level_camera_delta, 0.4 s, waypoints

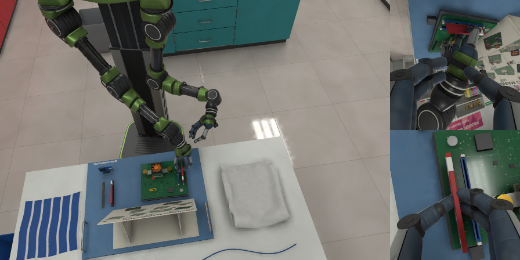R -107 1431 712, -8 86 -50, -99 -10 -2, 0, tips 0 -7 143, 12 10 146, -12 10 146. L -37 1303 828, -61 61 -51, 44 -27 -86, 24, tips 0 21 145, 12 -20 147, -12 -20 146. Base. Camera 2247, -2 83 56, 100 3 0

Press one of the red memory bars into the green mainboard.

R500512501500500500499t500522488i500476487m500479489 L500500500500500500501t500500500i500499500m500499501 B500500500
